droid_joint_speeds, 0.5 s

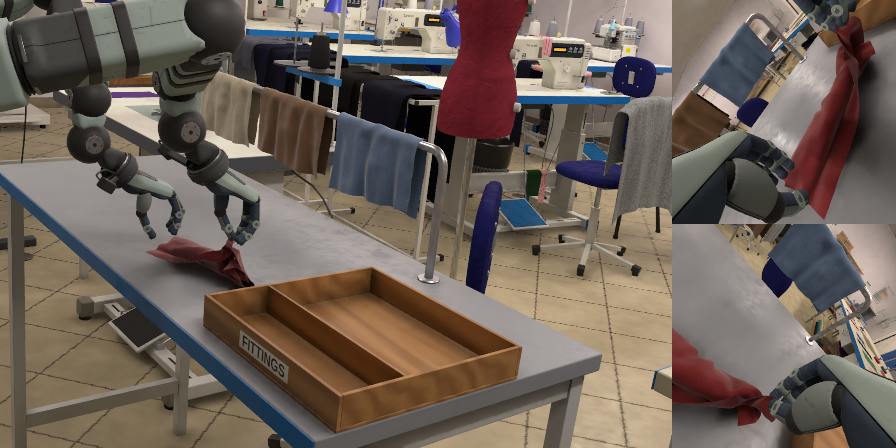R joints 109 22 59 110 65 29 5, 513 -120 910, 0 0 -100, 99 -16 0, 0, tips 13 38 102, 18 47 105, 3 45 104, -11 43 102. L joints 110 13 39 118 36 48 -7, 484 72 861, 16 -3 -99, -97 17 -17, 24, tips 13 -22 104, 18 -59 105, 4 -58 105, -10 -59 102. Torso joints 750. Base. Camera -175 -1245 1354, 59 75 -30, 80 -60 9

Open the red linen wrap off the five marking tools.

[0.00, 0.00, 0.00, 0.00, 0.00, 0.00, 0.00, 1.00, 0.000, 0.000, 0.000, 0.000, 0.000, 0.000, 0.000, 0.000, 0.000, 0.000, 0.000, 0.000, -0.08, -0.08, 0.04, 0.02, 0.14, 0.14, 0.18, 0.70, 0.000, 0.000, 0.000, 0.000, 0.000, 0.000, 0.000, 0.000, 0.000, 0.000, 0.000, 0.000, 0.000, 0.000, 0.000, 0.000]
